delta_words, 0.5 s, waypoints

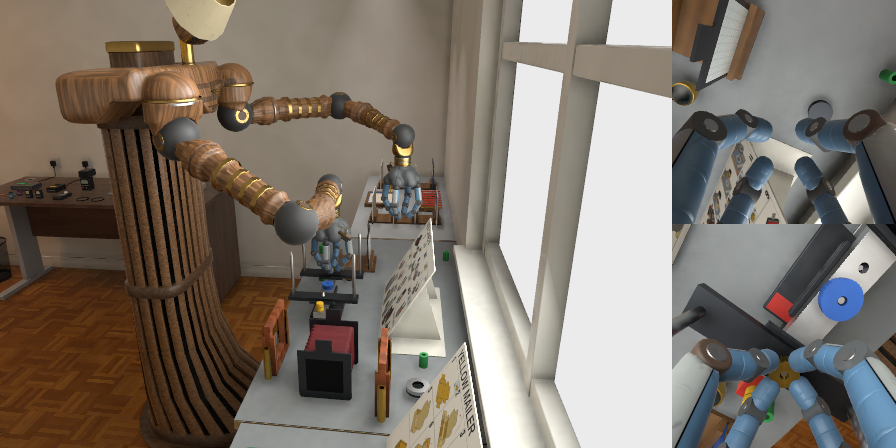R -29 720 1557, 0 100 0, -96 0 28, 21, tips 0 -20 177, 20 0 177, 0 20 177, -20 1 177. L 227 598 1755, 0 100 -1, 46 1 89, 38, tips 0 29 179, 29 0 179, 0 -29 179, -29 0 179. Base. Camera 835, -1 34 94, 100 2 0

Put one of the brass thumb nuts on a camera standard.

R up 2 cw 58 close 14t500518489i474500483m500473483r525499485 L up 1 tipaway 0 open 1t500500500i500500500m500500500r500500500 B500500500
